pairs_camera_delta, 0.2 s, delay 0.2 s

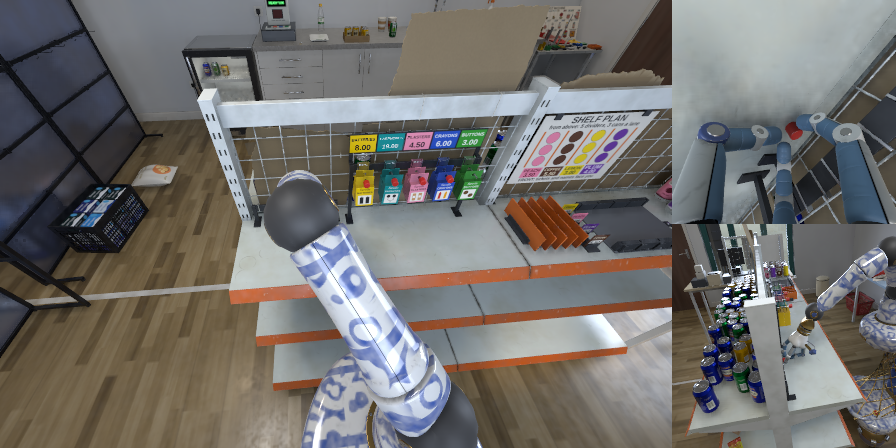R -62 -8 916, -5 24 97, -9 -97 23, 25, tips 0 -11 132, 22 13 147, -21 12 147. Base. Camera 682, 0 -68 -73

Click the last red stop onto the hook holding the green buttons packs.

position x=-1 y=-5 z=+7 thumb thumb_x=+0 thumb_y=+0 thumb_z=+0 index index_x=+0 index_y=+0 index_z=+0 middle middle_x=+0 middle_y=+0 middle_z=+0 | base forward=+0 left=+0 turn_left=+0.0
